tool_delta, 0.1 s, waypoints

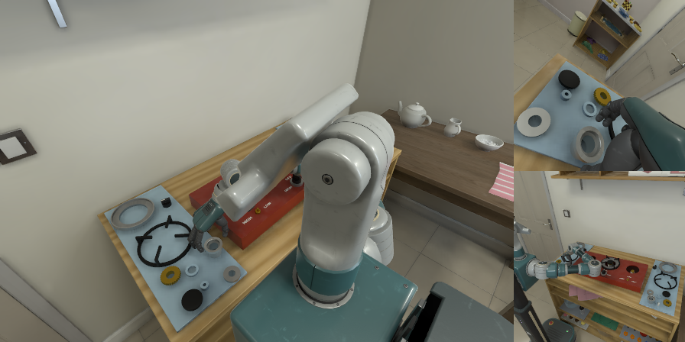R -159 635 488, -1 100 0, -82 -1 -57, 67, tips 15 6 124, 23 88 126, 6 88 125, -10 40 66, -21 39 60. Base. Camera 1558, -2 61 79, 100 4 0

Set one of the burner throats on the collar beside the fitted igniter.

R500500502500500500501t500500500i500500500m500500500r500500500l500500499 B500500500
